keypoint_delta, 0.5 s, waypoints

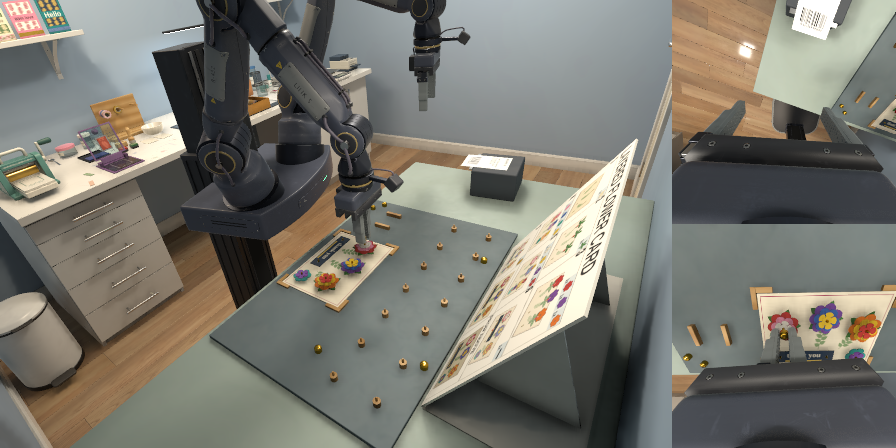R 0 466 685, 0 100 0, -55 0 -84, 12. L 211 294 1045, 0 100 0, -36 0 -93, 110. Base. Camera 522, -7 53 84, 99 13 0

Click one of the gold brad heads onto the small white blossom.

R501507500498501497503501505 L500500500500500500500500500 B500500500
